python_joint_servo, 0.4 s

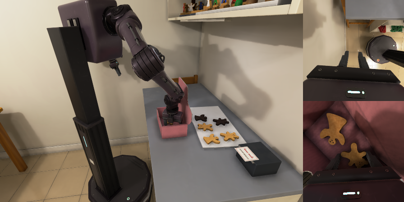R joints -50 50 3 103 -34 -30 50, 202 -394 20, 12 2 -99, 23 -97 0, 81. L joints 4 63 -15 102 -71 -18 49, 428 336 185, 19 -23 -96, -76 -65 0, 30. Torso joints 916. Base. Camera -454 -804 607, 67 58 -46, 63 -77 -6
right.servo_j([-0.869, 0.880, 0.060, 1.793, -0.597, -0.524, 0.872])
right.gripper.move(0.081)
left.servo_j([0.073, 1.093, -0.259, 1.774, -1.240, -0.319, 0.862])
left.gripper.move(0.030)
torso.move(0.916)
base.move(0.000, 0.000, 0.000)

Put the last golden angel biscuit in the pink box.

right.servo_j([-0.899, 0.889, 0.087, 1.823, -0.607, -0.527, 0.891])
right.gripper.move(0.092)
